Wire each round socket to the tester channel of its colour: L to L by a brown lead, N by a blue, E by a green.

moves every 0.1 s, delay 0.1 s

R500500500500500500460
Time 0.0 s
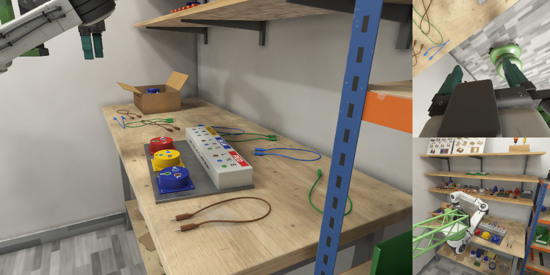C519 R403513503500600500504500400094e433476428

R496504502501501501460
R491511506504501504460
R481518514509503508500
R471524521514505513500
R459521531519506517460
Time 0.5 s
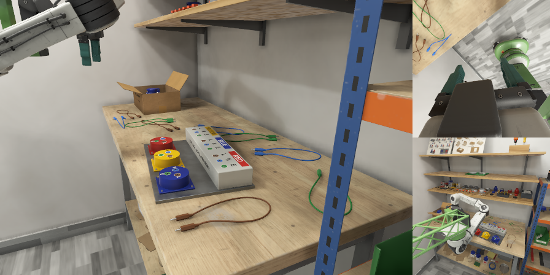C519 R397519507492599509500509400081e435480429

R450512538523507521460
R446498542525508524463
R448484542525508526500
R453470540525508526500
R457460536525507527500
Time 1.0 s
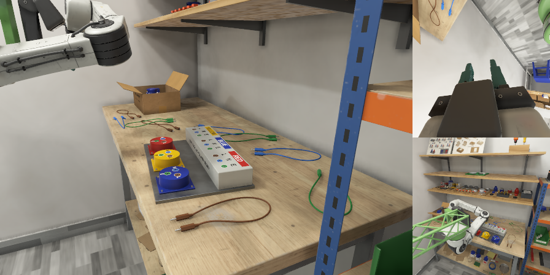C519 R371520527459576550476544413036e440500433

R463451532525506528500
R469444528524506528500
R476438522523505528500
R482433517523504529500
R490431512524503529500
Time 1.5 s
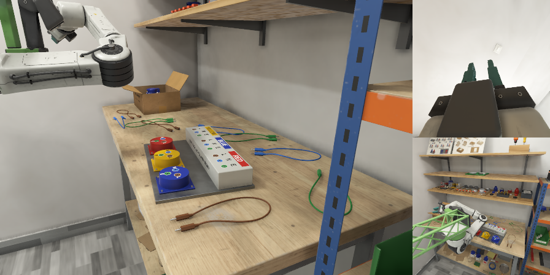C519 R354492542441522577442554440030e439514441

R496429506524502529500
R504429500523501529500e493518516
R510429494523500529500e487528525
R517431488524500529500e477546536
R523435483524499528500e465557545
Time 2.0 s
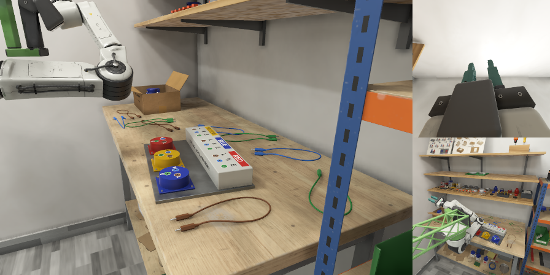C519 R355455543447459575416537461030e435525450

R531441479524499528500e455557548
R537447475524498528500
R541453471524498528500
R544460467525498528500
R548470465525498527500
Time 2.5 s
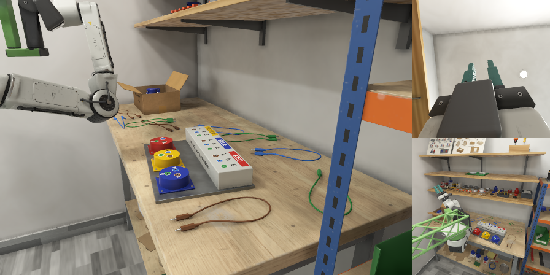C519 R373426529478413545406506466030e413550473

R552479463526498526500
R554488461527498526500
R554497461527498526500
R554508461527498526500e460502520
R554518462527498526500e462499518
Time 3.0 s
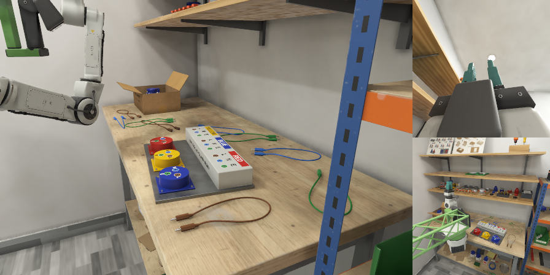C519 R400419509522402499411481459030e390556487

R553528463527498525500e468498514
R552536465527498525500
R549546469527499526500
R546554473527499526500
R543563476527499526500e476495509
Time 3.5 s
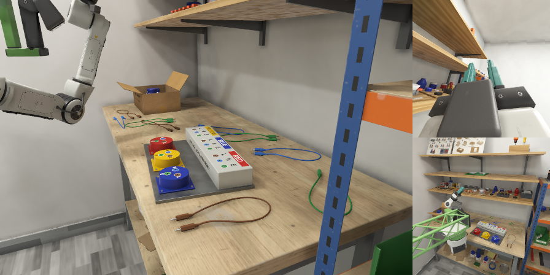C519 R427438491561432459425467443030e375556494

R539570479527499526500e476495508
R534576485526499526500e478495507
R529580489526500526500e480495506
R524583493526500526500e481495506
R518585496525499526500e482495505
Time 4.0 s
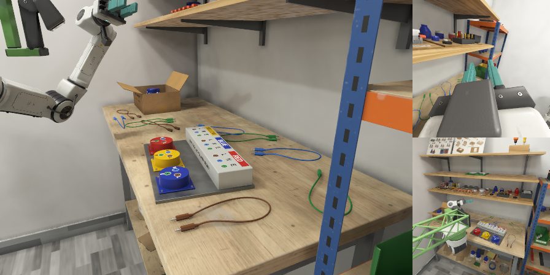C519 R445477482580491441441468426030e364555497

R513586500525499526500e482494505
R508586504526500526500e484492505
R504584508526500525500e486491505
R500582511526500524500e486490505
R496573513525500522500e490491504
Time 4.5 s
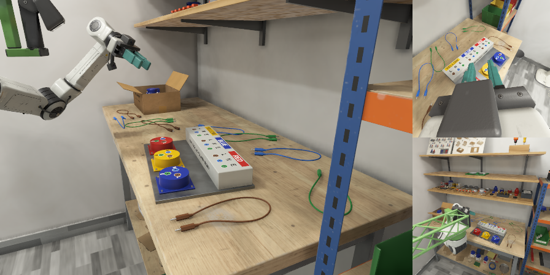C519 R450523484570552452454482413030e355553499

R495561514523500519500e493491504
R496544512518500514500
R496529510513500510500
R498515506508500506500
R499505502
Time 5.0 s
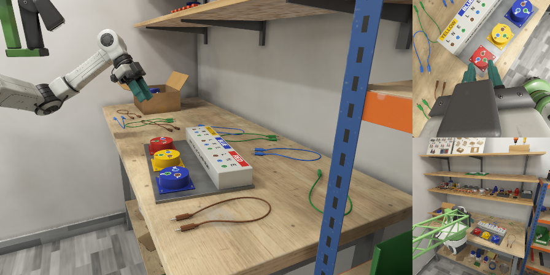C519 R448549490551582475457499410030e351549501

hold
hold
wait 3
R500500500e499499499
Re498498498
R500501500e497497497
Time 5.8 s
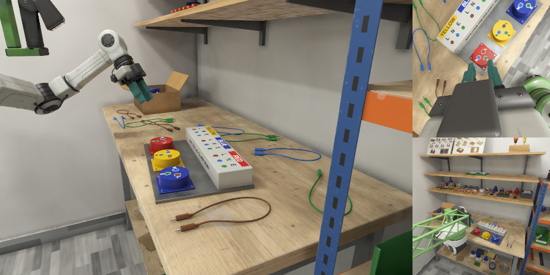C519 R448549490551583476457500410030e351548501

Re496496496
Re496494495
Re495494494
R500500500e495493494
Re496494495
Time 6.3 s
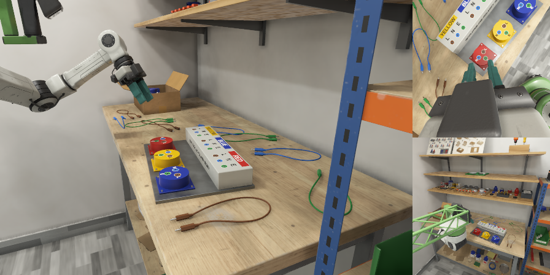C519 R448549490551583476457500410030e349545499

Re497494495
R500499499
Re498496498
hold
hold
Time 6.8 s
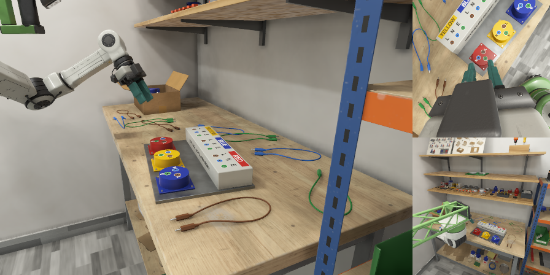C519 R448549490551583476457500410030e348543496

hold
hold
hold
B504496504
B512489513
B520482523
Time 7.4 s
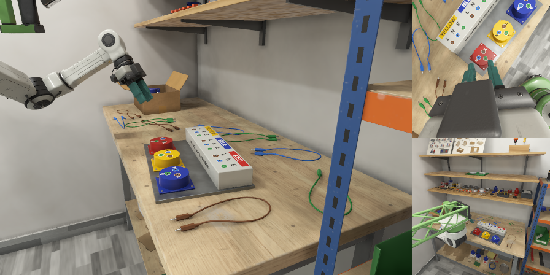C519 R448549491551583476457500410030e348542496

B528476530
B533471535
R501500500 B536468539
B537468540
B535470538
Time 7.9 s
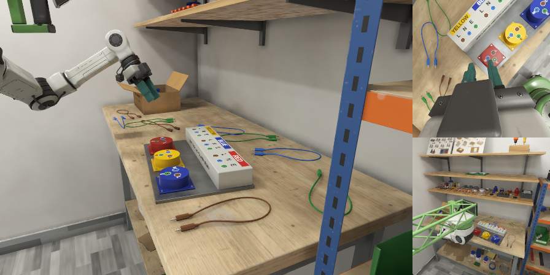C519 R454549499553583482468500405030e354542492

B531473533
B524478527
B516485518
B508493509
hold
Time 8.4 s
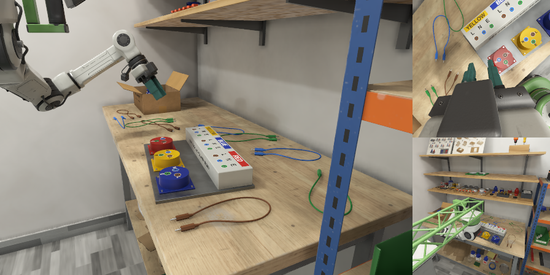C519 R459549507555583488479500402030e360542489

hold
hold
hold
hold
R493503504501502504500
R484507509502505508500
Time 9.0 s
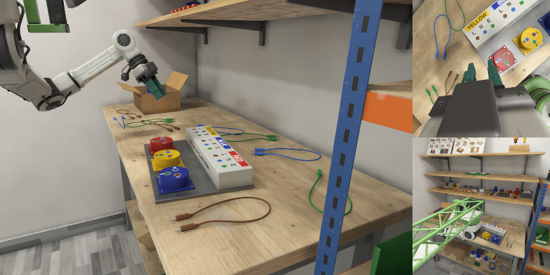C519 R459549508555583488480500402030e360542489

R471513517504508515500
R460519525506511521500
R452522533509514525500e487458513
R447523538511516527500e485449513
R446522542513516527500e489448511
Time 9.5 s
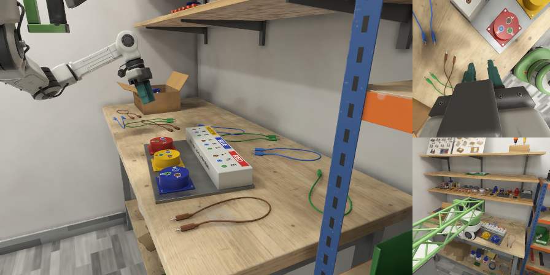C519 R442558518526596490463500407030e356530494

R448521544515515526500e493459507
R450520547516515525500e496470504
R453520550517515524500e500480503
R456519553519515523500e500484502
R460518554521516521500e499488501
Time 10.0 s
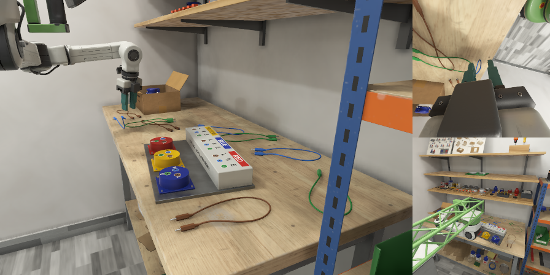C519 R415569543479597516438500421030e353511497

R463518555522516520500e500500500
R466518556523516519500
R472516553523515517500
R478513546522514514500
R486511533517511510500
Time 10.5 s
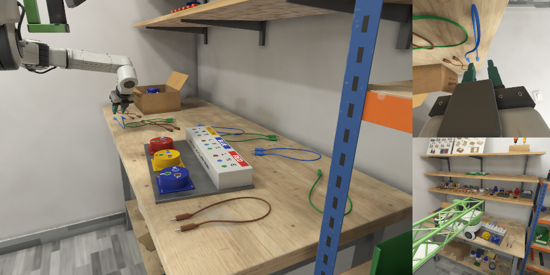C519 R394578572458569558419499442030e352510497

R493507521511507506500
R499504510506504502500
hold
hold
hold
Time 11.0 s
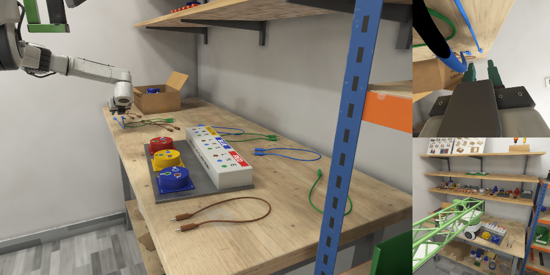C519 R390582583459553574413500451030e353512497

hold
R495503509500499500500
R490507519
R485512527500498500500
R484516529500498500500
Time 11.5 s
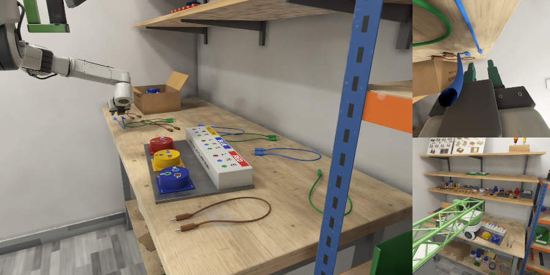C519 R387584588458553574413500450030e354514497

R486518524
R491517516500499500500
R495513509
R498509504500500499470
R499504502
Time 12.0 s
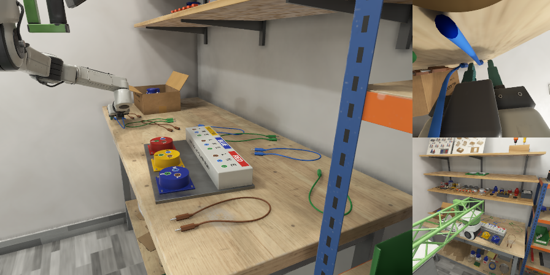C519 R382592597456553572414499448030e361521498

hold
hold
R499502500
hold
hold
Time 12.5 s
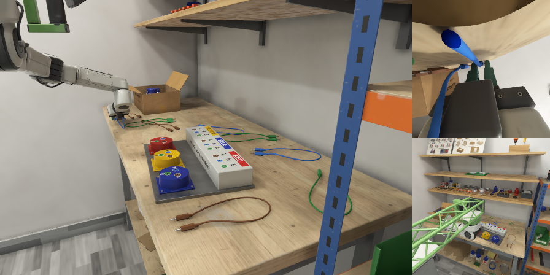C519 R382593598456553573414500448012e362521498

hold
R500502500500500500500
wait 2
R500497499
R501492496499499499500
R504485485497497498500
R508482472494494496500e488483501
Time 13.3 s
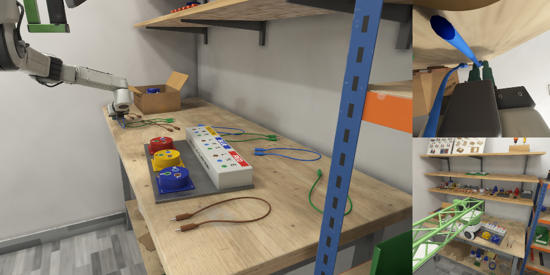C519 R382591597456554572415500448011e360520498

R513485457491491494500e487483500
R517490445489488492500
R520493438487487491500
R521494435487486490500
R521495434488486489500
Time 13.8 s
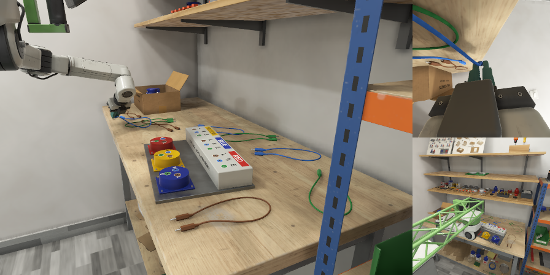C519 R389585574453569555424501435011e353514497

R522495434488486488500e491504496
R524494434488486487500e493507496
R526494435489486487500e494504497
R528495436490486487500e496498499
R531494438491486486500e501490502
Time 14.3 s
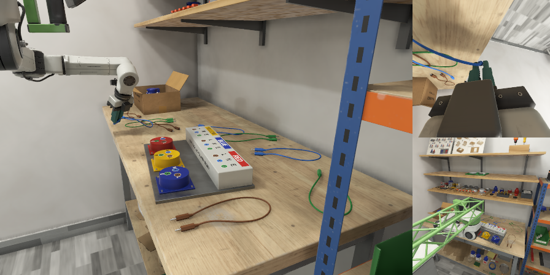C519 R402582539461588528443501418011e348516495

R536494440491486485500e504490503
R540493443492486485500e507503502
R544493446493486485500e510515501
R548493450493486484500e515521501
R552493454494487484500
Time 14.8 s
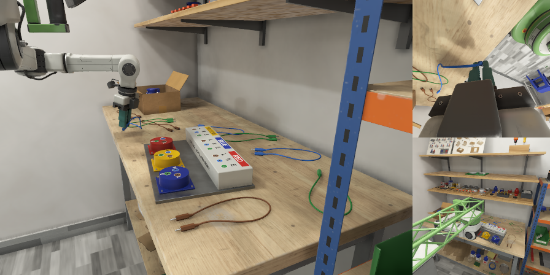C519 R421578509481598508465501406011e350516496

R555493458495487484500
R557492461497487484500
R558492464498486484500
R559492466498486483500e531516501
R559491467499487483500e534515500
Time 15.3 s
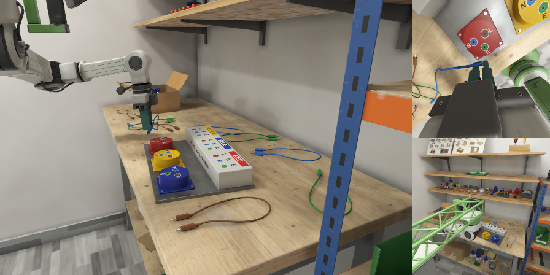C519 R451574487510600500490501401011e364528497

R559491468500487483500
R560491468501487483500e542523493
R558491469502487484500
R555493471502487485500
R546496476503489487500
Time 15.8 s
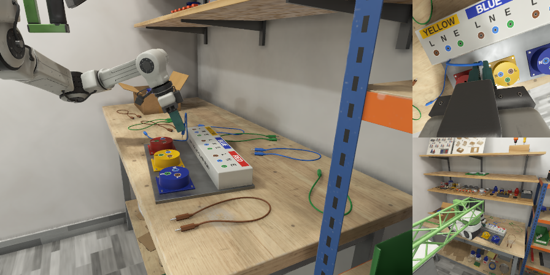C519 R483570470538592506514500401011e385537495

R535500482503492490500
R521502489502496493500
R510504495501498496500
hold
hold
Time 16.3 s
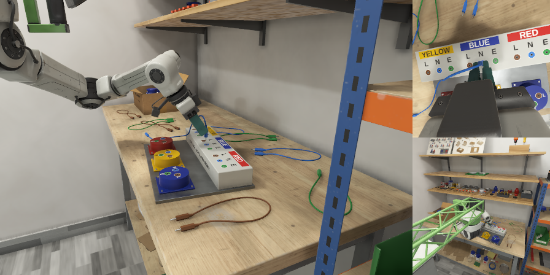C519 R499570461551585514527500404011e398542491

hold
hold
hold
R500504500
R500507500
